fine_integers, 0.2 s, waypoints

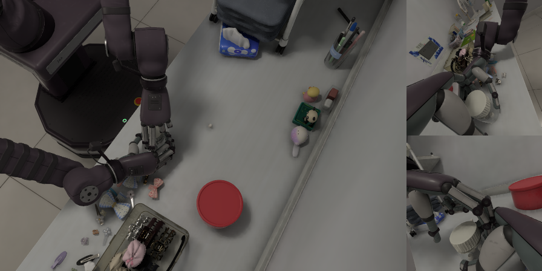R 563 -201 42, -23 85 -48, 94 31 10, 53, tips 14 7 140, 21 75 141, 4 75 141, -12 74 137, -27 70 121. L 557 -189 80, 0 2 -100, -48 87 1, 111, tips 16 20 139, 23 -106 140, 7 -105 140, -9 -33 68, -23 -33 60. Camera 847 -444 913, -17 33 -93, 86 51 2
56301,-20123,4159,-12285,-18142,-8501,5272,1388,735,14017,2129,7466,14085,443,7548,14055,-1226,7389,13692,-2717,7011,12080,55724,-18920,7961,-7836,30348,265,11095,1566,2036,13897,2329,-10607,14015,733,-10509,13986,-880,-3283,6785,-2253,-3271,6036

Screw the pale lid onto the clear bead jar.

56033,-19640,3946,-12141,-18328,-8334,3763,1088,4011,13248,2037,5769,13674,468,6434,13835,-1170,6733,13550,-2721,7077,12076,56088,-19237,8307,-7877,30308,145,11420,1606,2025,13909,2333,-10550,14025,560,-12198,13665,-881,-3211,6967,-2256,-3193,6179
